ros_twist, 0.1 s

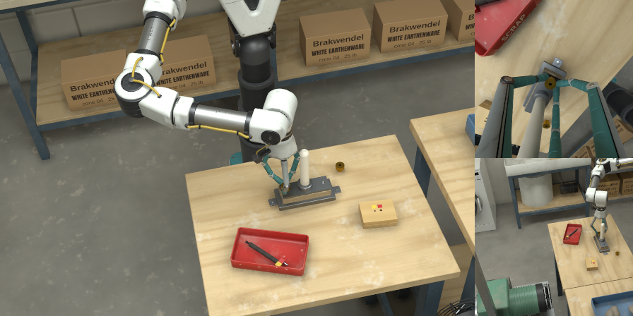R 495 -69 59, -1 -1 -100, -99 12 1, 16, tips 0 -19 198, 0 11 196, -8 11 198. Camera 1693 -391 1519, -67 12 -73, 26 96 -8

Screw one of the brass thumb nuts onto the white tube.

twist: {linear: {x: 0.003, y: 0.013, z: 0.005}, angular: {x: 0.00, y: -0.01, z: 0.16}}
gripper: {position: 0.001}
thumb: {thumb_x: 0.000, thumb_y: -0.086, thumb_z: 0.028}
index: {index_x: 0.040, index_y: 0.089, index_z: 0.031}
middle: {middle_x: -0.042, middle_y: 0.143, middle_z: 0.045}
